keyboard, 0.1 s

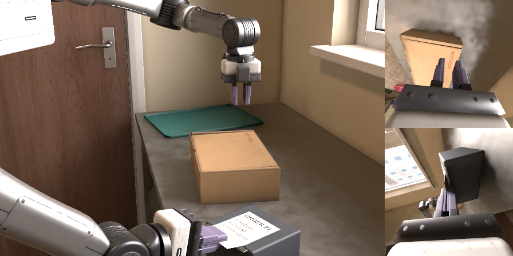R 27 384 619, 80 20 56, -17 98 -12, 0. L 121 293 1144, 0 100 0, 100 0 8, 20. Base. Camera 466, -1 31 95, 100 2 0

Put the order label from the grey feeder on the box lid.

R> a4 r4 s2 x1
